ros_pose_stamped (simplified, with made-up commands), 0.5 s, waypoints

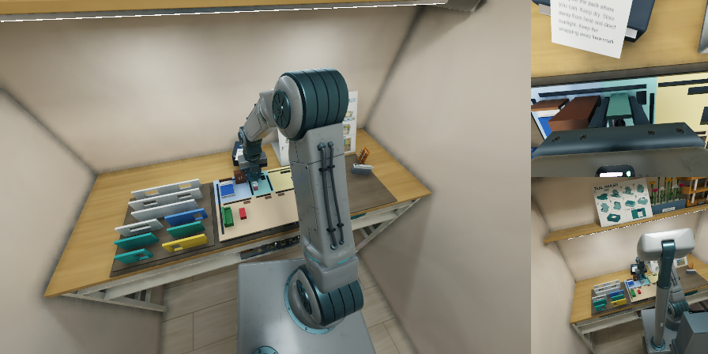R 515 151 50, 0 0 -100, 18 -98 0, 36. Base. Camera 1 144 645, 65 -6 -76, -9 -100 0
pose: {position: {x: 0.5154, y: 0.1508, z: 0.0500}, orientation: {x: 0.996, y: 0.088, z: 0.002, w: 0.001}}
gripper: {position: 0.0356}
base: {forward: 0.0000, left: 0.0000, turn_left: 0.000}

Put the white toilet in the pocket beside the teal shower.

pose: {position: {x: 0.5039, y: 0.1179, z: 0.1508}, orientation: {x: 0.996, y: 0.088, z: 0.003, w: 0.000}}
gripper: {position: 0.0357}
base: {forward: -0.0001, left: 0.0000, turn_left: -0.001}
